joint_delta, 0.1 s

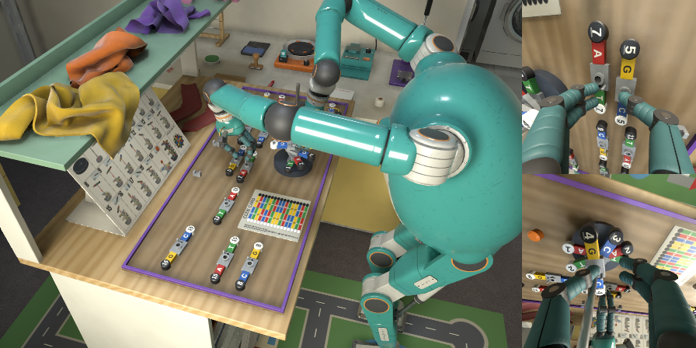R joints 128 46 -93 124 88 -70 -1, 394 -7 117, 22 6 -97, -29 96 0, 28, tips 0 -23 146, 12 22 147, -12 22 146. L joints 114 23 -97 42 -57 86 36, 575 19 45, -27 -8 -96, 96 -5 -26, 27, tips 0 22 145, 12 -22 146, -12 -22 146. Torso joints 418. Base. Camera 185 1049 930, 23 -72 -66, -95 -30 0

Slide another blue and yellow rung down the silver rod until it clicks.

R498503500500501502497501t500499499i500499500m500499500 L492452502405501527459502t500502501i500500500m500500500 B500500500
